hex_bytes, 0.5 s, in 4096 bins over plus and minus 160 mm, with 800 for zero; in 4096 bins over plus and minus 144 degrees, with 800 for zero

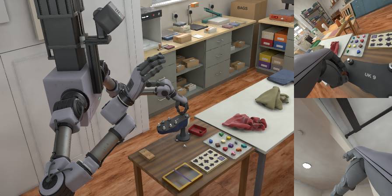R 21 402 975, 95 -9 29, -2 -97 -23, 96, tips 15 -12 123, 26 105 124, 5 106 125, -16 106 122, -40 102 103. L 168 1042 1771, -1 100 0, -100 -1 2, 10, tips 14 -33 124, 21 -57 126, 5 -58 125, -12 -41 57, -27 -39 52. Base. Camera 1232, -3 46 89, 100 7 0

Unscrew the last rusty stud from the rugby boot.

8008008008008008000008008008008008008008008008008008008008008008007F37F97FC7FD804499FFF8008008008008008008008008007FE7F47F77FD7F37F2800800800
